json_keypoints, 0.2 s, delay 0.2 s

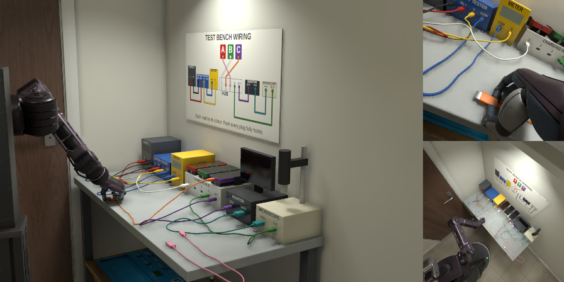R 410 -360 -4, 29 5 -96, 16 -99 0, 4, tips 15 26 89, 16 50 91, 5 36 60, -8 34 53, -18 33 48. Base. Camera -1244 -286 523, 95 -24 -19, -25 -97 0
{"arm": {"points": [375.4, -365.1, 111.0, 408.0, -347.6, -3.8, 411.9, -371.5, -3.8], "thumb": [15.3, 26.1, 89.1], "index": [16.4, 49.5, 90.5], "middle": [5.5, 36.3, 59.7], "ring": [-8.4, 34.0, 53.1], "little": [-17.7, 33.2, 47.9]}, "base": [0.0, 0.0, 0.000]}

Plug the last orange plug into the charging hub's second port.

{"arm": {"points": [375.5, -365.3, 109.5, 408.4, -349.9, -5.3, 411.6, -369.6, -5.3], "thumb": [17.3, 45.4, 79.2], "index": [19.4, 31.5, 79.5], "middle": [5.5, 36.3, 54.9], "ring": [-8.3, 33.9, 49.5], "little": [-17.9, 34.3, 44.3]}}
